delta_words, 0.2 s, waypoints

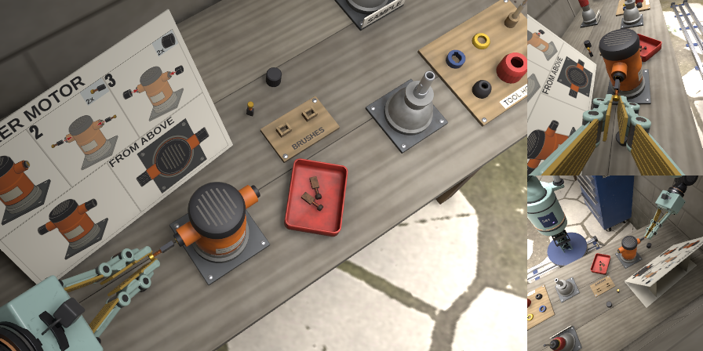R -153 929 198, 47 65 60, 55 32 -77, 10. Base. Camera 1059, 4 94 35, 100 -4 0

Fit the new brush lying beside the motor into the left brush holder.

R right 6 down 1 away 4 tipaway 0 close 10 B500500500
